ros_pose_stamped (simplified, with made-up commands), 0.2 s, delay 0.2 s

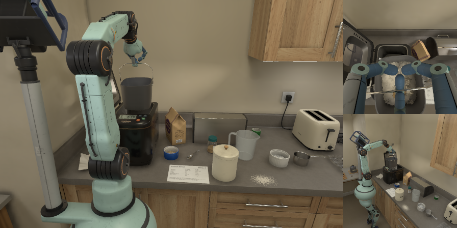R 453 -14 552, 66 -1 -75, -37 -87 -32, 9, tips 0 -13 132, 11 6 133, -11 6 132. Base. Camera -643 -277 699, 93 7 -37, 8 -100 -1
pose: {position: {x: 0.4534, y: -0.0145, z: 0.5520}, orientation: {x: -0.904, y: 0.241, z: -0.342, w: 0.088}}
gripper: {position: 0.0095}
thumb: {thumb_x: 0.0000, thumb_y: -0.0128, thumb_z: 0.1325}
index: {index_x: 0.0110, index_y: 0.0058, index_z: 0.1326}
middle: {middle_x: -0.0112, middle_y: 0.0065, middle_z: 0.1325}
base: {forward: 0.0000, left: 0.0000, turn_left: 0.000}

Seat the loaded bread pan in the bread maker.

pose: {position: {x: 0.4514, y: -0.0145, z: 0.5550}, orientation: {x: -0.906, y: 0.241, z: -0.337, w: 0.086}}
gripper: {position: 0.0002}
index: {index_x: 0.0112, index_y: 0.0060, index_z: 0.1327}
middle: {middle_x: -0.0019, middle_y: 0.0012, middle_z: 0.1256}
base: {forward: 0.0000, left: -0.0002, turn_left: 0.000}
